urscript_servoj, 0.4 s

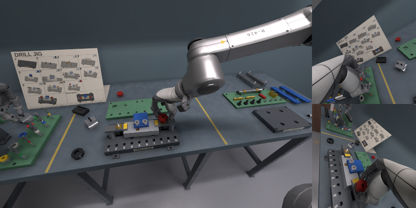R joints 112 70 -98 131 -100 44 -129, 451 -90 117, 1 0 -100, 75 67 0, 31, tips 14 24 134, 25 72 135, 6 71 135, -11 44 65. L joints 103 110 -85 127 -95 72 -125, 462 380 192, 0 0 -100, -97 -23 0, 6, tips 16 -34 134, 17 -67 135, 7 -47 80, -11 -43 71. Torso joints 617. Base. Head -9 41. Camera 137 -12 464, 74 -12 -66, -16 -99 0
servoj([1.9495, 1.2278, -1.7105, 2.2859, -1.7428, 0.7696, -2.2565]) # right
rq_move(178) # right
set_thumb([0.014, 0.024, 0.134]) # right
set_index([0.025, 0.072, 0.135]) # right
set_middle([0.006, 0.071, 0.135]) # right
set_ring([-0.011, 0.044, 0.065]) # right
servoj([1.7952, 1.9126, -1.4748, 2.2122, -1.6612, 1.2501, -2.1803]) # left
rq_move(239) # left
set_thumb([0.016, -0.034, 0.134]) # left
set_index([0.017, -0.067, 0.135]) # left
set_middle([0.007, -0.047, 0.080]) # left
set_ring([-0.011, -0.043, 0.071]) # left
set_torso([0.617])
set_base([0.000, 0.000, 0.0000])
set_head([-0.1570, 0.7156])

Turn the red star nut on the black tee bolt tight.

servoj([2.0378, 1.0400, -1.6808, 2.3376, -1.8699, 1.1874, -1.4389]) # right
rq_move(215) # right
set_thumb([0.014, 0.033, 0.132]) # right
set_index([0.025, 0.066, 0.134]) # right
set_middle([0.006, 0.066, 0.134]) # right
set_ring([-0.011, 0.045, 0.061]) # right
servoj([1.7931, 1.9130, -1.4765, 2.2123, -1.6629, 1.2470, -2.1802]) # left
set_index([0.016, -0.067, 0.135]) # left
set_torso([0.618])
set_base([0.000, 0.000, 0.0001])
set_head([-0.1541, 0.7151])
